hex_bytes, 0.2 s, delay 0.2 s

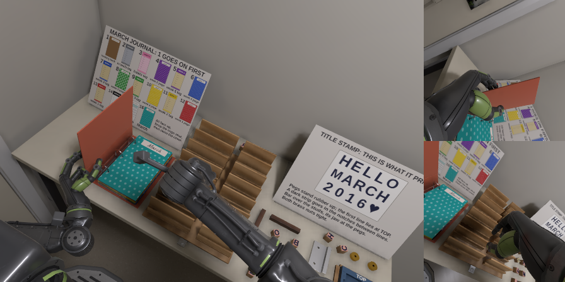R 59 641 354, -2 100 -1, 44 2 90, 10, tips 15 29 124, 15 65 125, 6 43 74, -10 40 66, -22 39 60. L -218 701 447, 38 -25 89, 89 -15 -42, 42, tips 15 -18 124, 24 -75 125, 6 -75 125, -10 -41 66, -21 -39 59. Base. Camera 824, 15 77 62, 98 -19 0

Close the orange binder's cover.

7FD8097FF800800800E438008008008008008008008008008008008008008008007B986F8057F77429BE928800800800800800800800800800800800800800800800800800800
